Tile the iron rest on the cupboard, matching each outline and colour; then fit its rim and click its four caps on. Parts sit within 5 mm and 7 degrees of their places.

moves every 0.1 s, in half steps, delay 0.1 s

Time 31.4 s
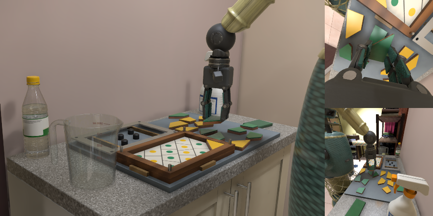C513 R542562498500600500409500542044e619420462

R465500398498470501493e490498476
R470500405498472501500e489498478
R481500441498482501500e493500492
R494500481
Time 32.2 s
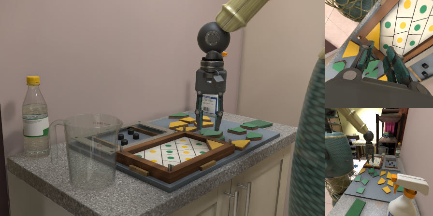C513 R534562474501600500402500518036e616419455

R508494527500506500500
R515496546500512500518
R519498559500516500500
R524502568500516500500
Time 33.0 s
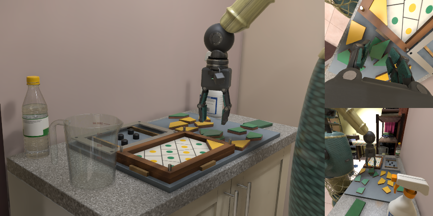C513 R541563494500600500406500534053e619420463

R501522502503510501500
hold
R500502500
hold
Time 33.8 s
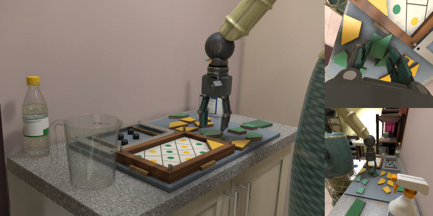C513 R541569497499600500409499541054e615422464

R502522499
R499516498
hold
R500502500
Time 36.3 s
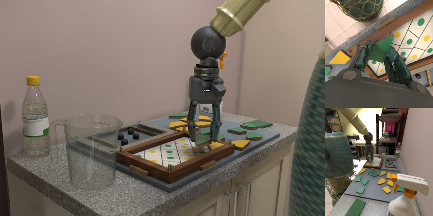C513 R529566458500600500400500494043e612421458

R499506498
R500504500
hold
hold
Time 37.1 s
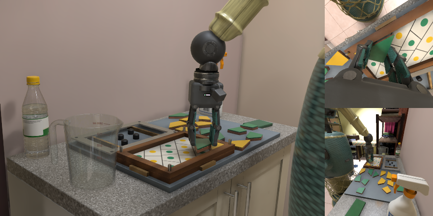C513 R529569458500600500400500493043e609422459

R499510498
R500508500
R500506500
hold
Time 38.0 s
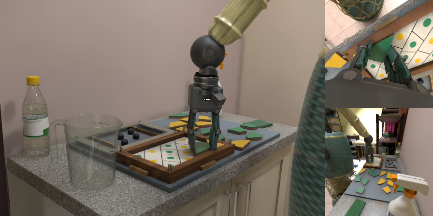C513 R529571458500600500400500493043e608422458

R502502499500500500510
hold
hold
R500500500
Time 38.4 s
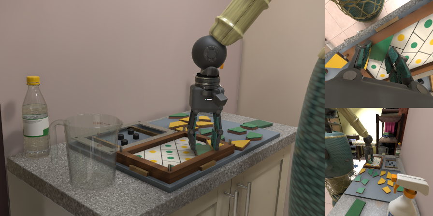C513 R529571458500600500400500493053e608422458

hold
R500490500
R501480504500502500500
R509472520500510500500
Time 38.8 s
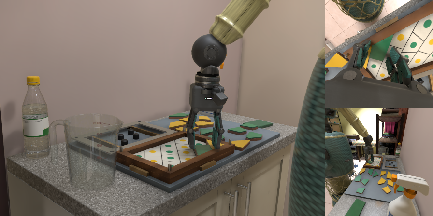C513 R529570458500600500400500493053e609422458

R518474543500522500500
R526484567500536500500e533492506
R533494584500546500500e526496509
R538500593499550498500e518496505
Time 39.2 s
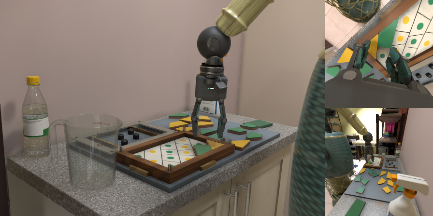C513 R534565469500600500401500513053e616420459

R538502593501550497500e511498501
R534506588502548499500
R530512581502546499500
R521524554502536499500
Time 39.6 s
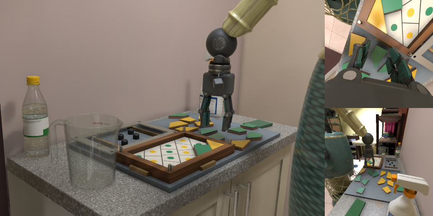C513 R542566489499600499412500548053e619420461

R508532527502526499500
R502522508502514499500
R500510500
hold
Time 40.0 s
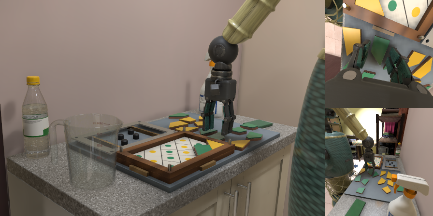C513 R544571495500600500422500562053e614421461

hold
hold
R500510500
R500522500
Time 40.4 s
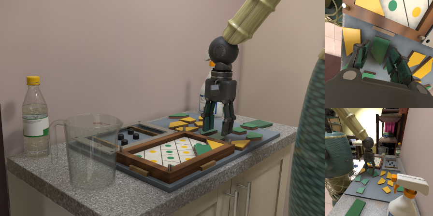C513 R544571494500600500422500562053e614421461

R500524500
R500518500500500500482
hold
hold
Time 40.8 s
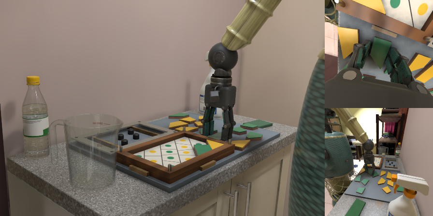C513 R544576495500600500422500562047e611423463

hold
hold
R499488498
R497474497500498500500e520492496
R493452490500488500500e536486493
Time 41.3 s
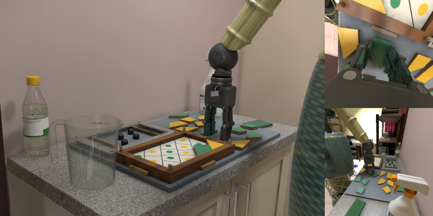C513 R544575495500600500422500562043e611423462

R484440482500476500500e544486492
R470448465500460500500e534492502
R460466452500448500500e514500512
R453486446500444500500e497506522
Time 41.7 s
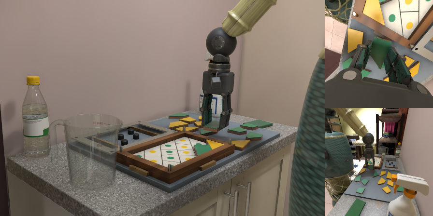C513 R540564490500600500411499547043e619420461

R451498444498444501500e485512526
R453508446498450501500e474516523
R460518452498460501500e467516521
R476526470500472500500e471514520
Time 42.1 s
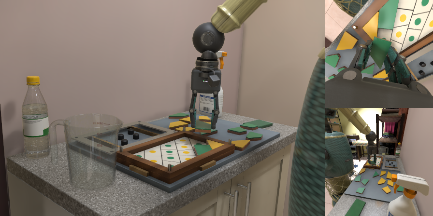C513 R530563478500600500400500507043e616422465

R493530490501484502500
R500526500499492503500
R502518499
R500512500
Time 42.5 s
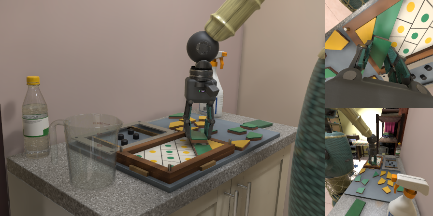C513 R527569474500600500400500492043e610425469

R500506500
R500502500
hold
hold
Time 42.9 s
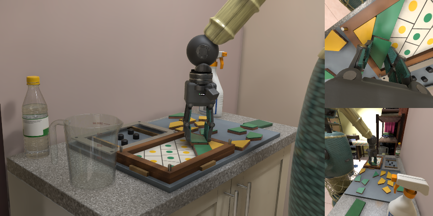C513 R527571474500600500400500492043e609425469

R506500498
R510500499
R508500499
R502502499500500500510
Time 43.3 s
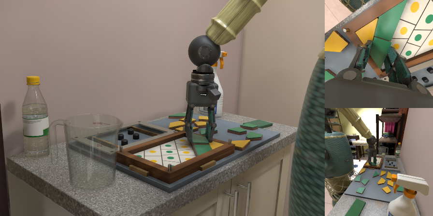C513 R528571474500600500400500492043e610425469

R500502500500500500507
hold
hold
R500498500
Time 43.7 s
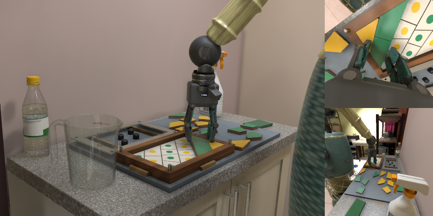C513 R528571474500600500400499492050e610425469

R497490499
R499480503500502500500
R502472520500512500500
R508472544499524498500
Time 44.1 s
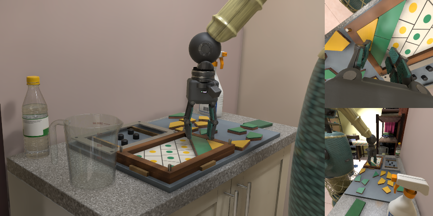C513 R528568475499600500400499494050e611424468

R509482568499536498500
R511494587500546500500e504502507
R511500595502550499500e497504509
R512500597502552499500
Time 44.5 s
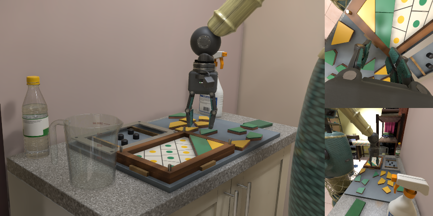C513 R530565491500600499403500523050e614424469

R511500595502552499500
R511500593502552499500
R511502595502552499500
R512502597500552500500e481514519
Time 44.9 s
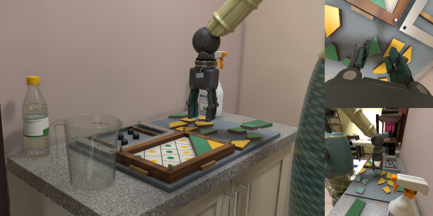C513 R533565512500600500419500559050e612425471

R512506591500548500500e480516523
R511514582502546499500e473518519
R507524554502536499500
R502530525502526499500
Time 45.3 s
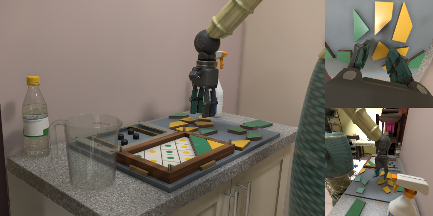C513 R536568531499600499447500585050e606429477

R500522506502514499500
R500510500
hold
hold
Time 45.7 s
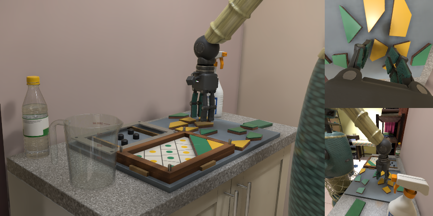C513 R536571533499600500453500588050e603431477

hold
R499510498
R499522498
R499524498
R500518500
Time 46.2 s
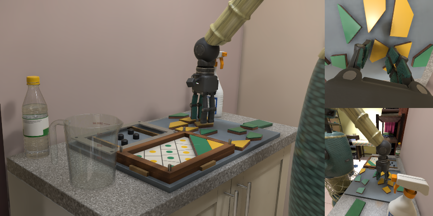C513 R536573532499600500453500588050e602431478

hold
hold
R500500500
hold
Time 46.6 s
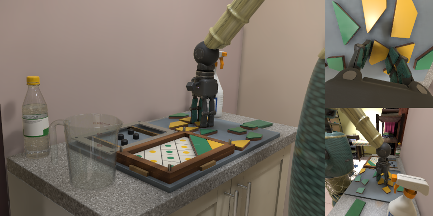C513 R536576532500600500452500588050e601432479

R499500498500500500485
hold
hold
hold
R500498500
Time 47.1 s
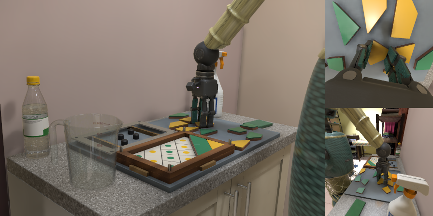C513 R536576532500600500452500588043e601432479

R500488500
R499474498500498500490
R496454489500490500500
R491440471500476500500e536476480
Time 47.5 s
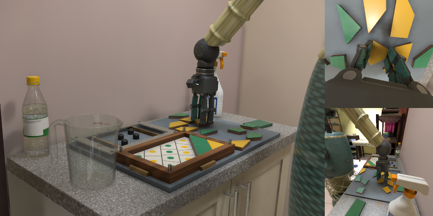C513 R536572532499600500451500587043e602431478

R479448442500460500500e535478478
R470466413500450500500e526482477
R463484398500446500500e514488479
R462494394500444500500e507492487
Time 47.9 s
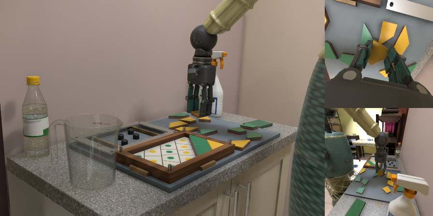C513 R530562517500600501426499568043e609426472

R463498396498444501500e502496493
R463500396498444501500e501500496
R462500394498444501500
R463500398498444501500
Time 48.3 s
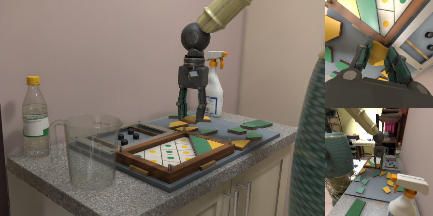C513 R522562495500600501405500531043e609425468

R471510415498452501500
R477520434498462501500
R487528466498474501500
R496530489498484501500
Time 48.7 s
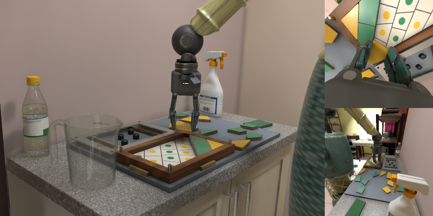C513 R516566477500600500400500496043e604427468

R500526500498492501500
R500518500500498500500e489508512
R500510500
R500506500
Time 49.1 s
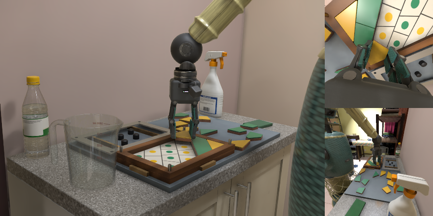C513 R516570477500600500400500493043e602428470

hold
hold
R500500500
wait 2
R501500504
R505500509
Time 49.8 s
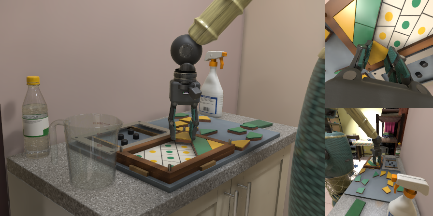C513 R516571477500600500400500493043e602429471

hold
R501502502500500500511
R500502500
hold
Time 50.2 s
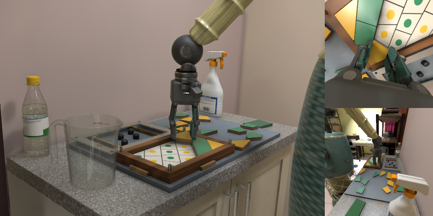C513 R517571479500600499400500493044e602429472

hold
R500498500
R500488500
R501478504500502500500
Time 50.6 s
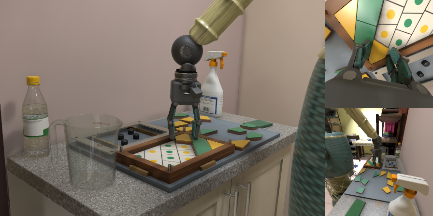C513 R517571479500600500400500493054e602429471

R503472524500514500500
R506474551500526500500
R508484579500532500500
R511494599500532500500e509508529
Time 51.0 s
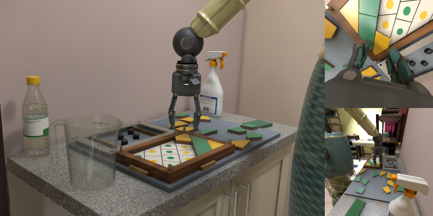C513 R518565486500600500400500506054e606427471

R512500605500532500500e507512536
R513502607502534499500e502512533
R512500605502532499500e497514530
R513500607502532499500e496516528
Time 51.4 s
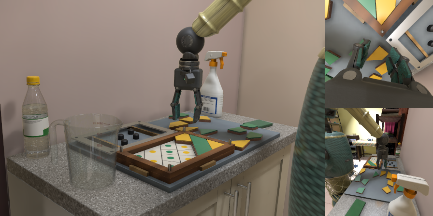C513 R521565509500600499405500531054e607429478

R512502605502532499500
R512502605502534499500
R511504601502534499500
R510512591500532500500
